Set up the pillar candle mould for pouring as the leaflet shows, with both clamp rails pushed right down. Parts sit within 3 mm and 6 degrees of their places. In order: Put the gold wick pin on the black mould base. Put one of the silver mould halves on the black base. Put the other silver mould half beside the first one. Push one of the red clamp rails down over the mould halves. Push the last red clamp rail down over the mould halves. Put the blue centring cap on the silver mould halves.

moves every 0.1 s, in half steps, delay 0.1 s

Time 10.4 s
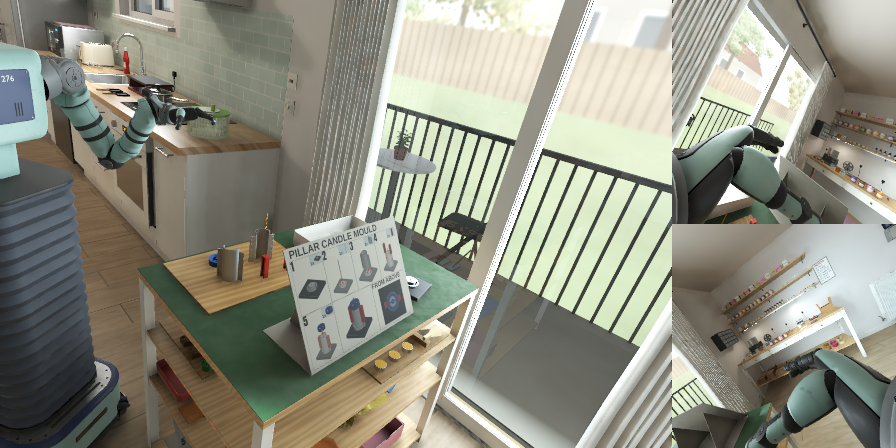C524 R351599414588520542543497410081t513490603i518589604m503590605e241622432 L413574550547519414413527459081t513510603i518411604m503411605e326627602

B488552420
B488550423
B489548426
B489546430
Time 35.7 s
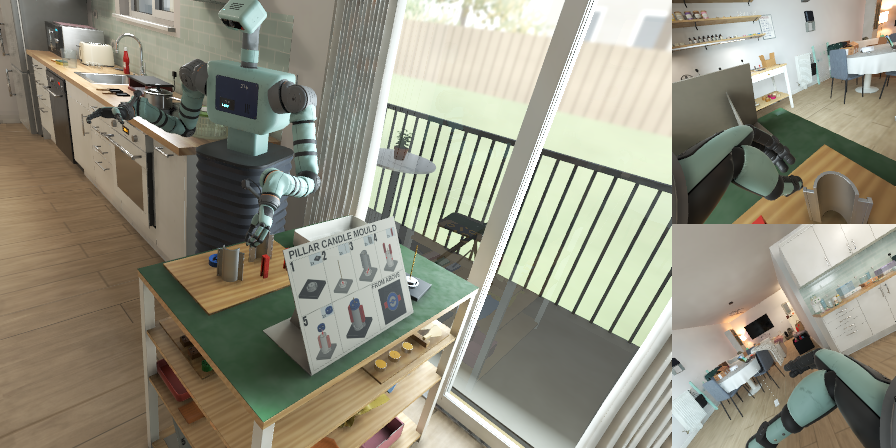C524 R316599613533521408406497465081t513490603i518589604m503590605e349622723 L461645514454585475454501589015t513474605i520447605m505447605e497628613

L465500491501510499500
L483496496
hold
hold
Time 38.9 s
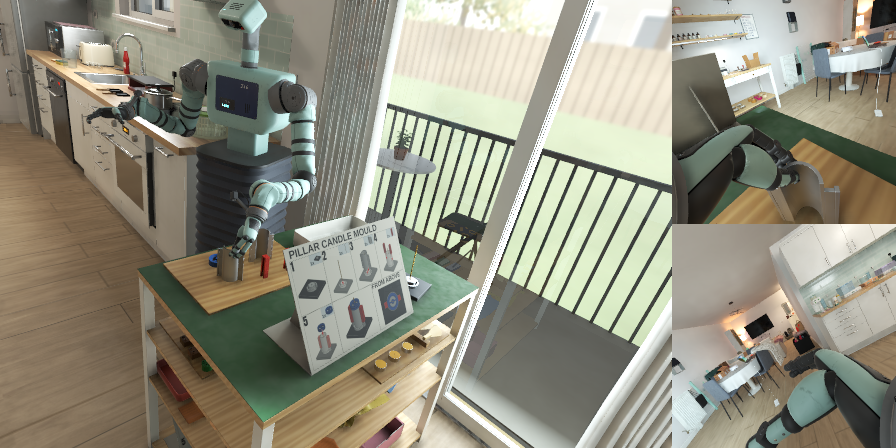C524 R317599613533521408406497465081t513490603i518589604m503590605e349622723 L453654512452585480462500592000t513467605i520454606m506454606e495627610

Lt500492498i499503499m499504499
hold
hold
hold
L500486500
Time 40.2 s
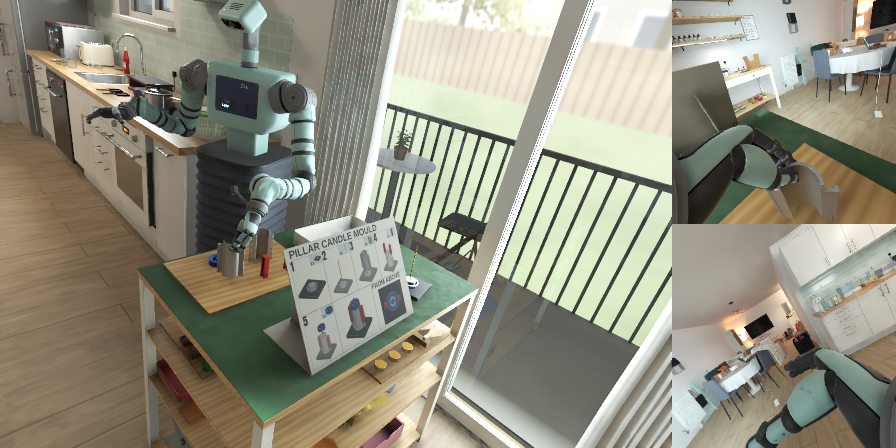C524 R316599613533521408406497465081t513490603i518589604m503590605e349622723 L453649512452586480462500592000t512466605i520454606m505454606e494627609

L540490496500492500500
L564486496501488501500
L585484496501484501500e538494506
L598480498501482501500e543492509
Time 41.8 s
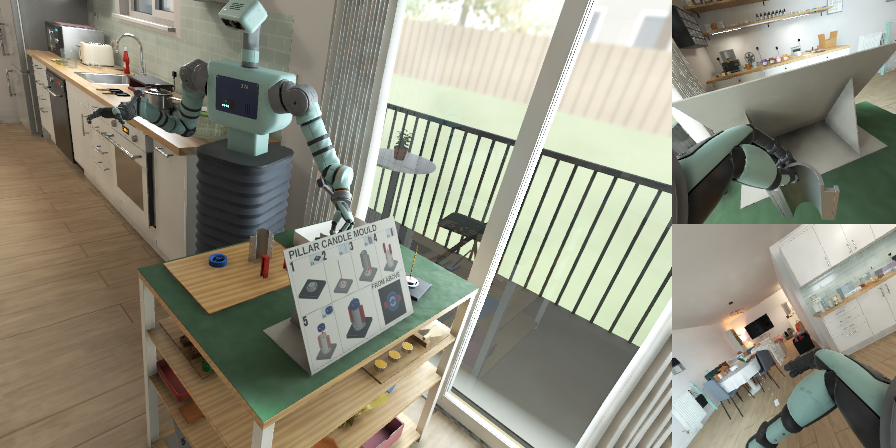C524 R317599613533521408406497465081t513490603i518589604m503590605e349622723 L527637526464585462422495563000t512466605i520454606m505454606e522621629

L592494549500478500500
L592496549500478500500
L592500549503480500500
L594502547503480500500
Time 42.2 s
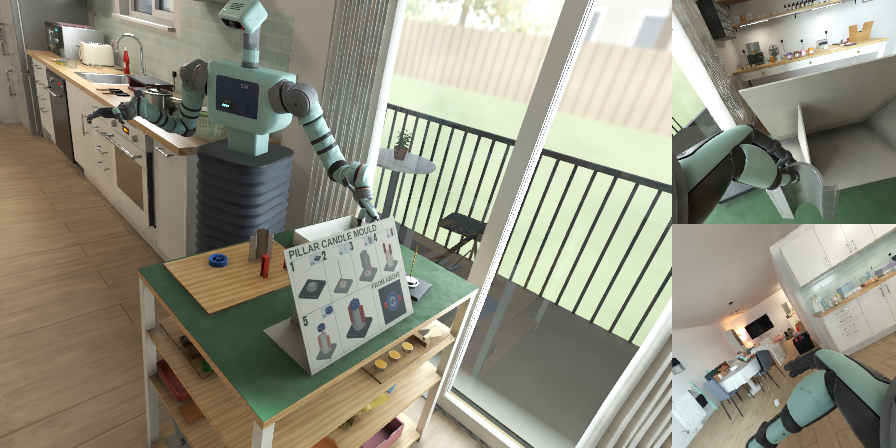C524 R317599613533520408406497465081t513490603i518589604m503590605e349622723 L548637536470585458413494549000t513466605i520454606m505454606e527619637

L592502546501480501500
L593502543501480501500
L594502542501480501500
L596502538500480500500
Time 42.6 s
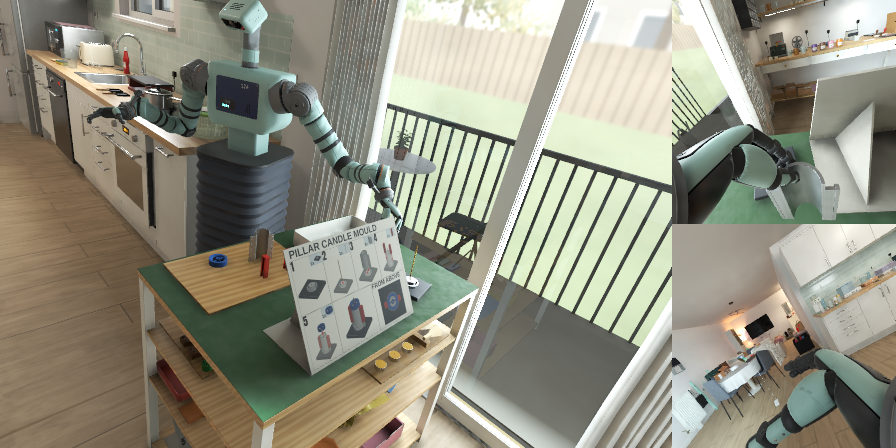C524 R317599613533520408406497465081t513490603i518589604m503590605e349622723 L569638546475586455407492536000t513466605i520454606m505454606e531616642

L596504535501480499500
L596506529503480500500
L594506521501480501500
L580504509500484500500
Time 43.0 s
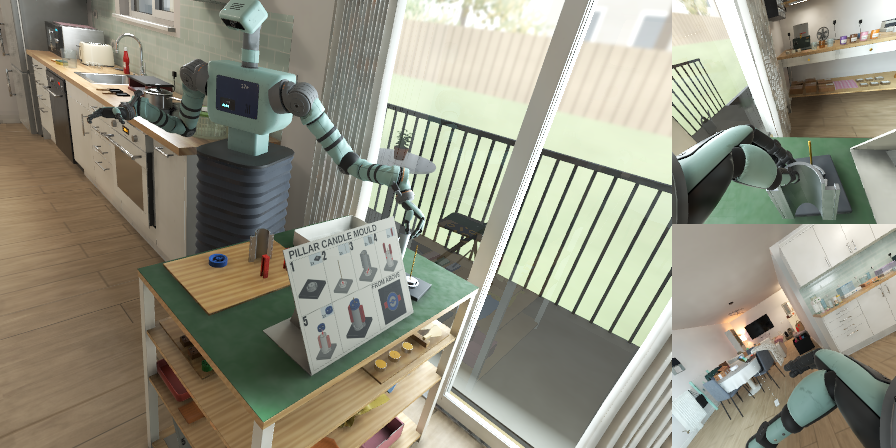C524 R317599613533520408406497465081t513490603i518589604m503590605e349622723 L591640554480586452403490522000t513466605i520454606m505454606e536611642

L567504496501488499500
L555504483
L546504470500496497500
L528504456
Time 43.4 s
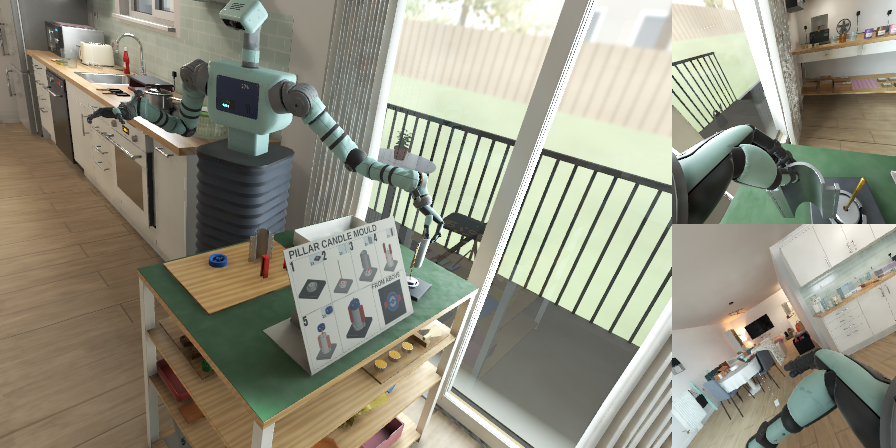C524 R317599613533520408406497465081t513490603i518589604m503590605e349622723 L607642553484586451402489514000t513466605i520454606m505454606e541605633

L510506445t500492497m500504498
L493506442
L480504442
L474506453
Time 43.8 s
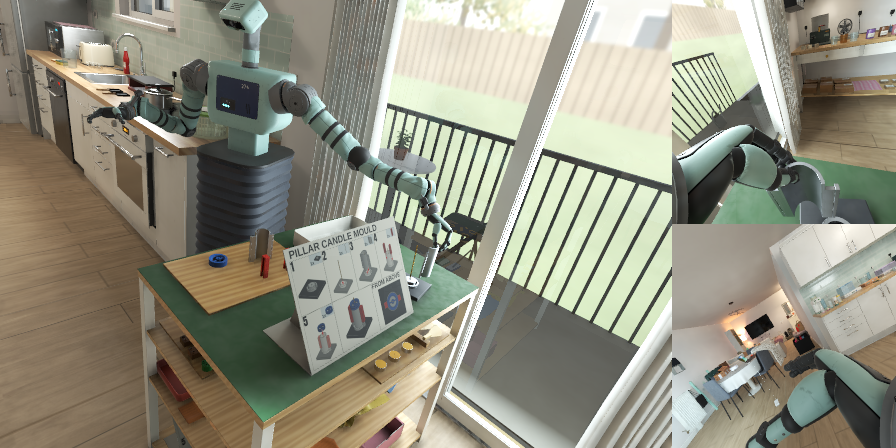C524 R317599613533521408406497465081t513490603i518589604m503590605e349622723 L611644543485586451401490513000t513466605i520454606m505454606e541599619

L472508466
L474510486
L477508502
L487504506
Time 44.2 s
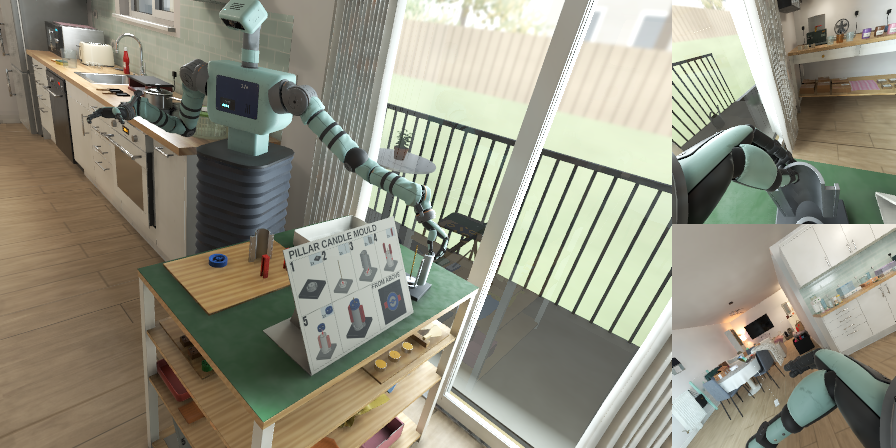C524 R317599613533521408406497465081t513490603i518589604m503590605e349622723 L605647535485586451401490513000t513466605i520454606m505454606e539600614

hold
hold
L497494500
hold
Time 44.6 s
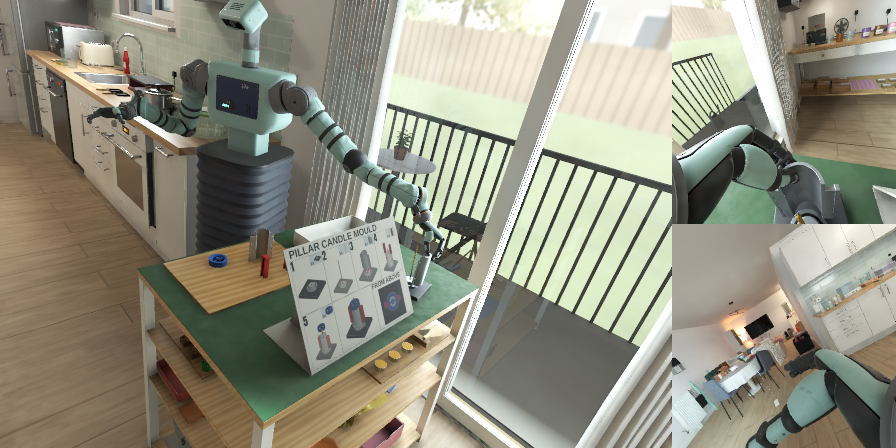C524 R317599613533521408406497465081t513490603i518589604m503590605e349622723 L604648536485586451401490513000t513466605i520454606m505454606e538602616

hold
L493492504501504501500
L488490505504506504500
L487498506503504503500
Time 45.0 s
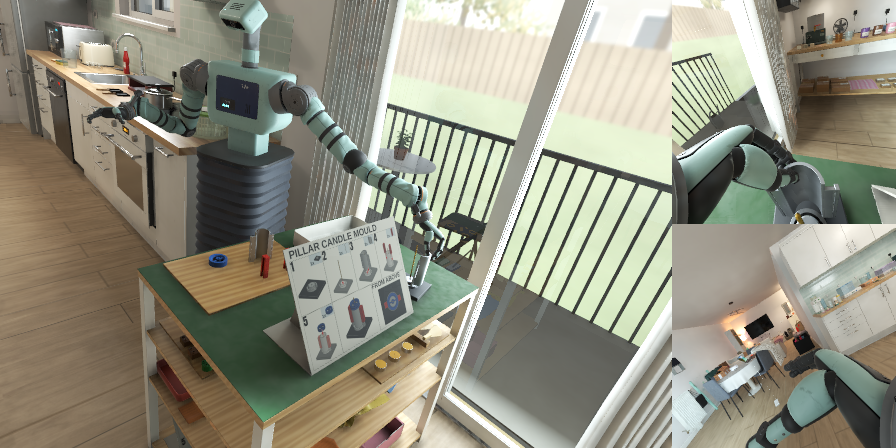C524 R317599613533521408406497465081t513490603i518589604m503590605e349622723 L604648536484586452401490514000t513466605i520454606m505454606e538602616

L488504508
L487504509500504500500
L485500511500506500500
L490500507
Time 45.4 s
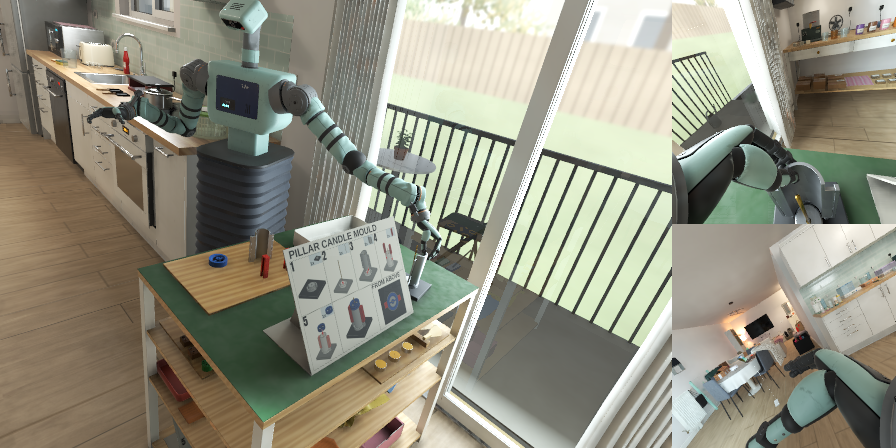C524 R317599613533521408406497465081t513490603i518589604m503590605e349622723 L601649538482587453402488516000t513466605i520454606m505454606e538604619

L494504503
L497506500
L499508501499498499500
L497506503496496496500
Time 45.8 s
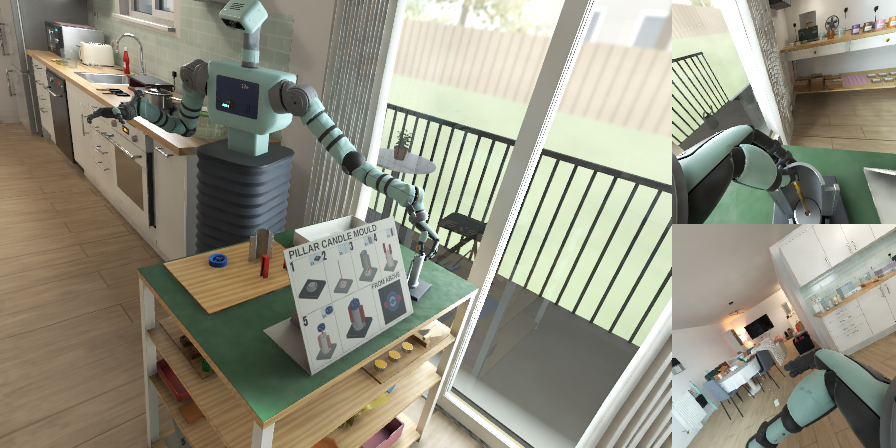C524 R317599613533521408406497465081t513490603i518589604m503590605e349622723 L600650538481586453402488518000t513466605i520454606m506454606e537605620

L494502503496496493500
hold
L496496501499500499500
hold
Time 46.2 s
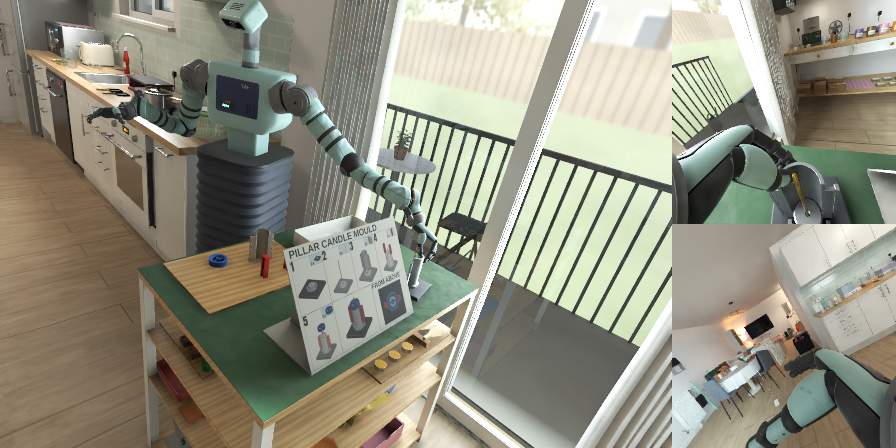C524 R317599613533521408406497465081t513490603i518589604m503590605e349622723 L600652539485586451402492516000t513466605i520454606m506454606e536607621

hold
L500496500
hold
L497496500t501496499i500501500m500502499
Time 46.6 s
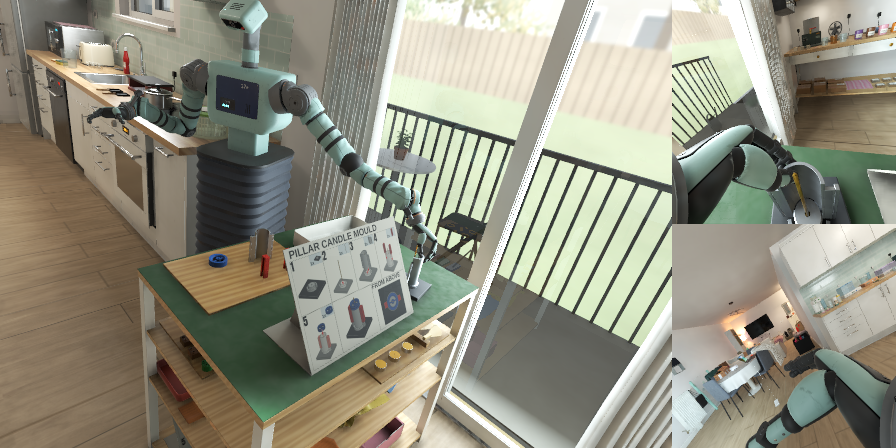C524 R317599613533521408406497465081t513490603i518589604m503590605e349622723 L600652539485586451402492516000t513466605i520454606m505454606e536607621

Lt499500500i500501500m500500501
Lt500501500i500499500m500499500
Lt500502500i500498500m500498500
Li500497499m500498499
Lt500503500i500497500m500497500
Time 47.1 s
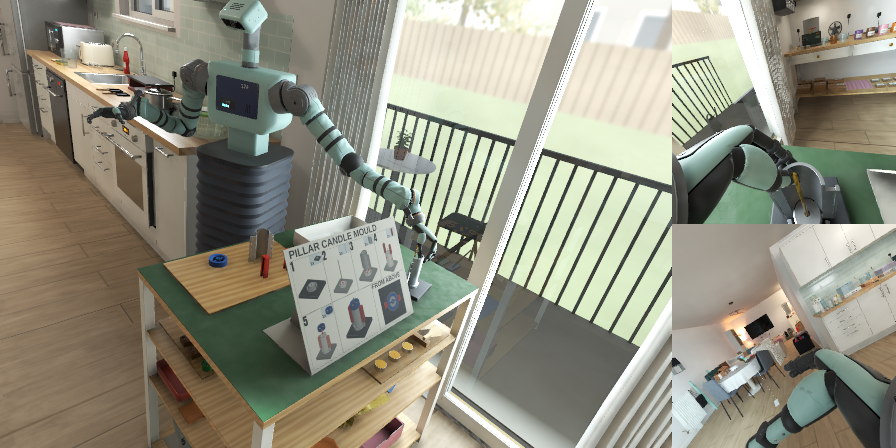C524 R317599613533521408406497465081t513490603i518589604m503590605e349622723 L600652539485586451402492516002t513468605i520453606m506453606e536607621

Lt500505500i500496500m500496500
Lt500504499m500497499
hold
hold
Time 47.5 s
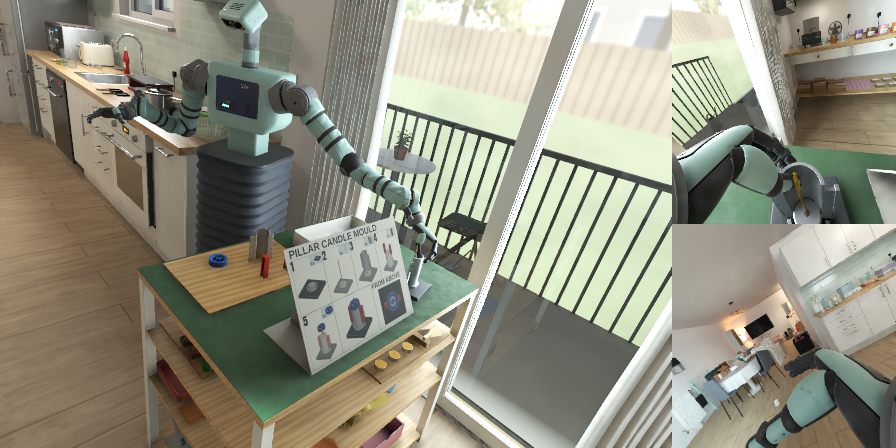C524 R317599613533521408406497465081t513490603i518589604m503590605e349622723 L600652538485586451402492516010t513472605i520449606m506449606e536607621

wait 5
L497496500
hold
hold
hold
L499478501
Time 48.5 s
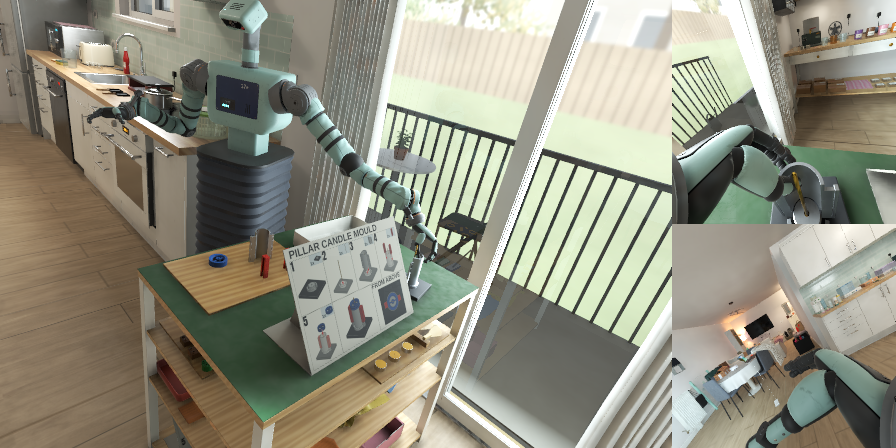C524 R317599613533521408406497465081t513490603i518589604m503590605e349622723 L599652538485586451402492516012t513473604i520449606m506449605e536607621

L499456501
L499438501
L497430503
L493438504
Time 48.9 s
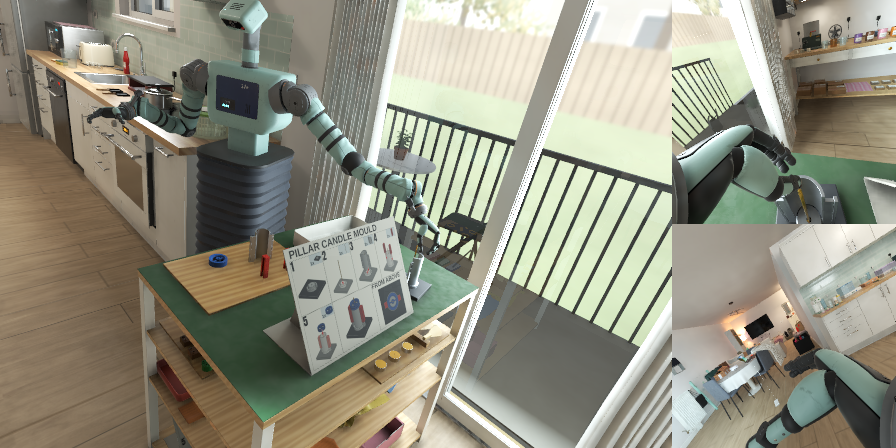C524 R317599613533521408406497465081t513490603i518589604m503590605e349622723 L600642539485586451402492516012t513473604i520449606m506449605e537606623

L485454508500504500500e510496520
L469470520500508500500e505506539
L450482531500514500500
L431486540499520499500
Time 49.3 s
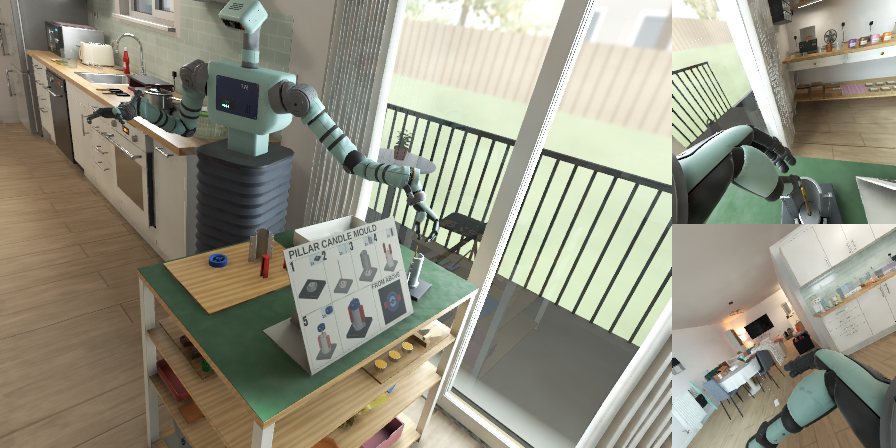C524 R317599613533521408406497465081t513490603i518589604m503590605e349622723 L595634542484586452402493520012t513473604i520449606m506449605e539606628

L417488548499522499500
L407486549500524500500
L401488543500526500500
L396492531500526500500
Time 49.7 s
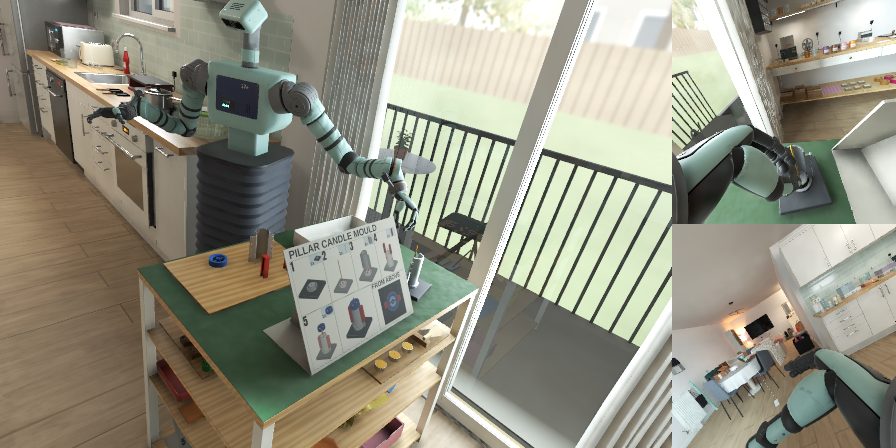C524 R317599613533520408406497465081t513490603i518589604m503590605e349622723 L576631552478586454407495535012t513473604i520449606m506449605e535612644

L395496521499526501500
L393500513499526501500
L393502507500526500500
L394504499500526500500
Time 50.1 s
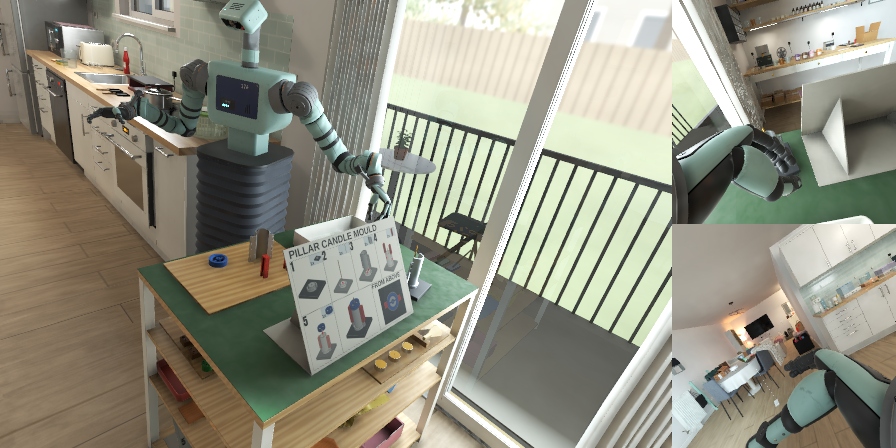C524 R317599613533520408406497465081t513490603i518589604m503590605e349622723 L554631557471586458415496552012t513473604i520449606m506449605e530615655

L394504493499526501500
L391506490499526501500
L392508487499526501500
L393510486500526500500
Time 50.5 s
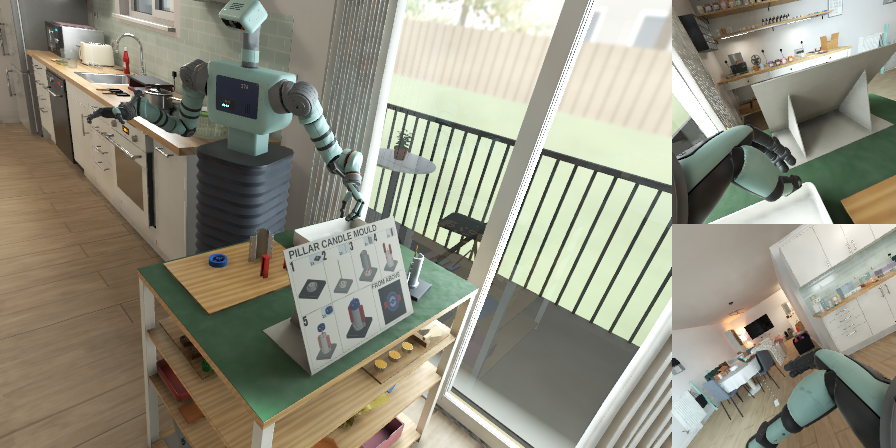C524 R317599613533520408406497465081t513490603i518589604m503590605e349622723 L530633556464586464426497567012t513473604i520449606m506449605e525619658

L395510484500526500500t500501500i500499499m500499500
L395512484499526501500
L396514486497524500500i500499500
L394514487497524500500
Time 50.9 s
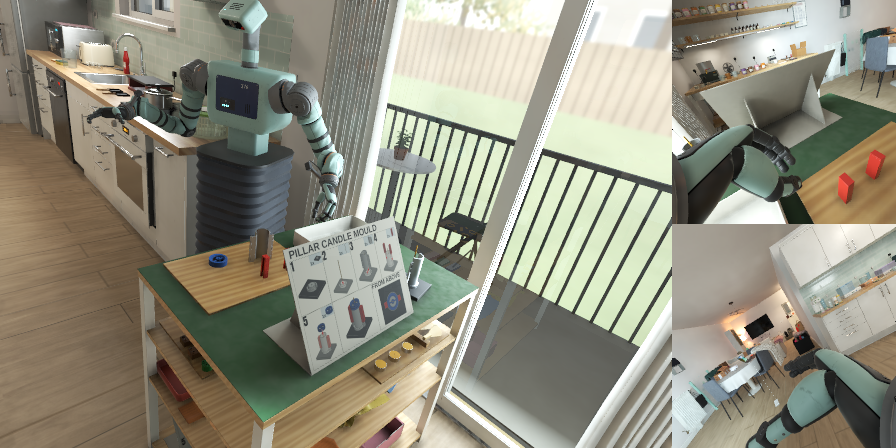C524 R317599613533520408406497465081t513490603i518589604m503590605e349622723 L507636554459586470440498580013t513474604i520448605m506448605e520623655

L394516490499526501500
L397520493500526500500
L400522496500524500500
L407524498499522501500
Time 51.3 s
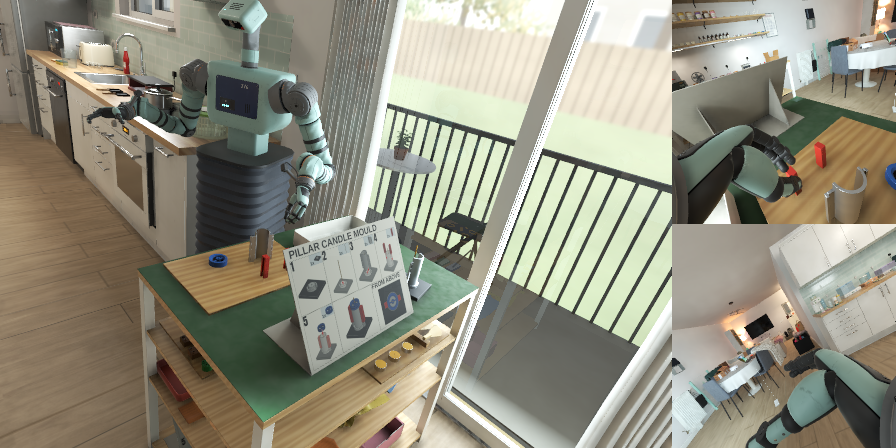C524 R317599613533520408406497465081t513490603i518589604m503590605e349622723 L484640552455586478455500589014t513474604i520448605m506448605e513627651

L419522500499520501500
L439516501499516501500
L460508501499510501500
L482504500500506500500
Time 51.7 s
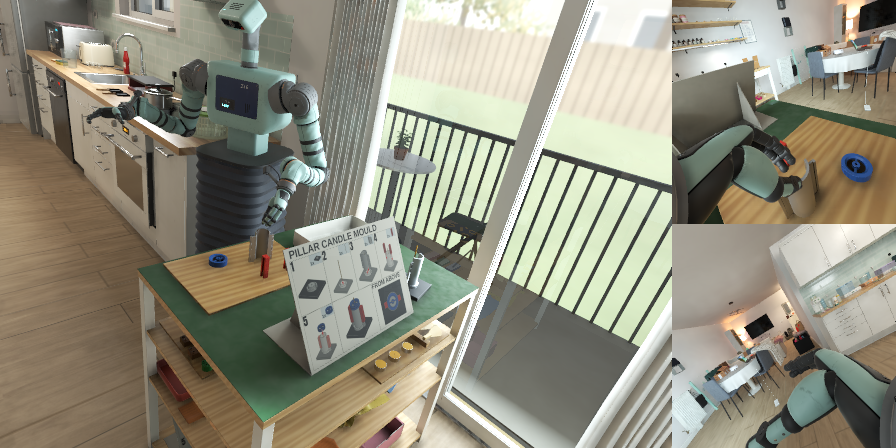C524 R316599613533520408406497465081t513490603i518589604m503590605e349622723 L468645553452586483467501595014t513474604i520448605m506448605e507630649

hold
hold
hold
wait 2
L501498499
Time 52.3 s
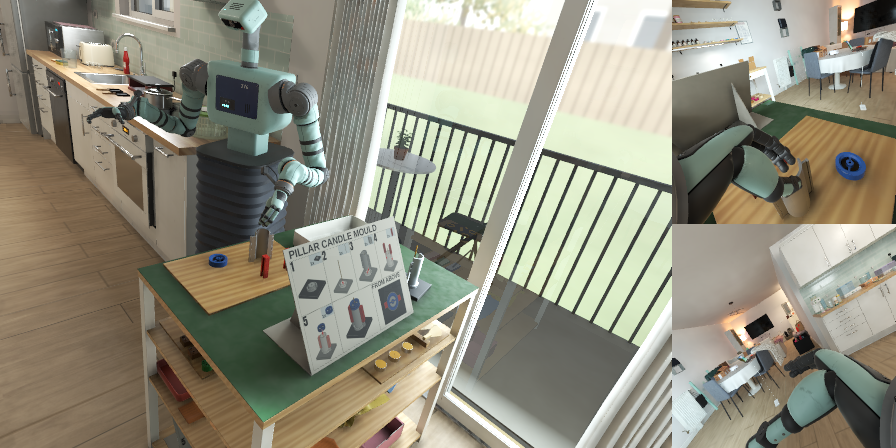C524 R317599613533520408406497465081t513490603i518589604m503590605e349622723 L467645553451586484469501595014t513474604i520448605m506448605e506630648

hold
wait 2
L504510499
L504522499
L504528499
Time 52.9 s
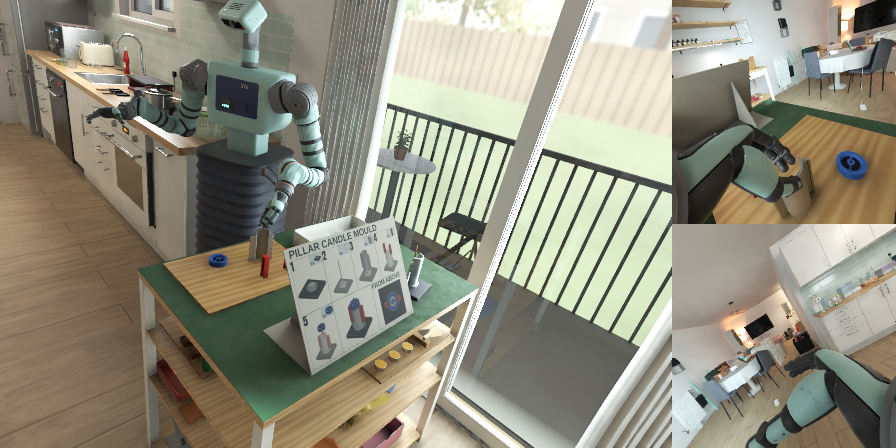C524 R317599613533520408406497465081t513490603i518589604m503590605e349622723 L467647552451586484469501595014t513474604i520448605m506448605e506630649

L503528500
L500524500
L500518500
L500510500
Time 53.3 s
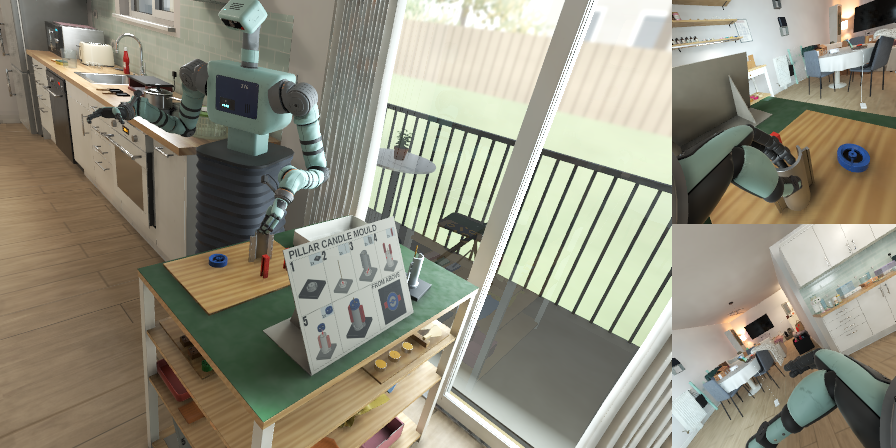C524 R317599613533520408406497465081t513490603i518589604m503590605e349622723 L467653552451586484469501595014t513474604i520448605m506448605e506630650

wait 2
Lt500498500i500503500m500503500
Lt500496500i500505500m500505500
Lt500496500i500505500
Lt500496500i500506500m500505500
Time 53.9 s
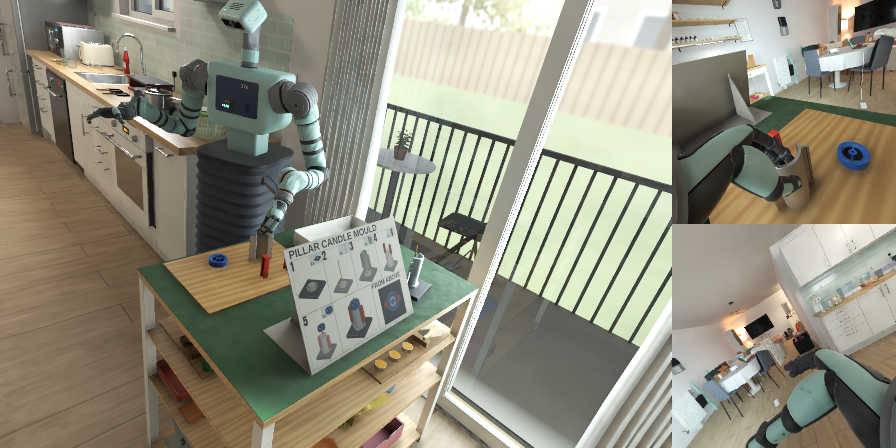C524 R317599613533520408406497465081t513490603i518589604m503590605e349622723 L467654552451586484469501595010t513472604i520450606m506450605e506630651

Lt500496500i500506500m500505500
Lt500496500i500506500m500505500
Lt500498499i499502499m500501499
Lt501494498i499502498m499502498
